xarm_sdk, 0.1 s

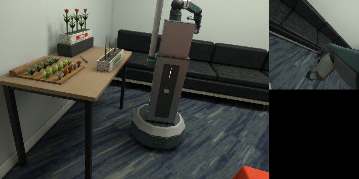R 367 -259 1045, -16 -2 -99, 84 -52 -13, 17, tips 17 24 106, 17 70 108, 6 44 74. Base. Camera -1659 235 1281, 90 3 -43, 8 -99 11
arm.set_servo_cartesian([366.9, -259.1, 1045.3, -172.7, 6.0, 59.0])
arm.set_gripper_position(153)
arm.move_thumb(17.2, 24.3, 106.1)
arm.move_index(17.0, 69.5, 107.6)
arm.move_middle(6.1, 43.7, 74.2)
base.move(0.0, 0.0, 0.0)

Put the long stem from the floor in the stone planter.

arm.set_servo_cartesian([366.9, -259.1, 1038.3, -172.6, 6.1, 59.0])
arm.move_thumb(17.2, 24.5, 106.0)
arm.move_index(17.1, 70.1, 107.6)
arm.move_middle(6.1, 43.7, 74.4)
base.move(0.1, 0.0, 0.0)
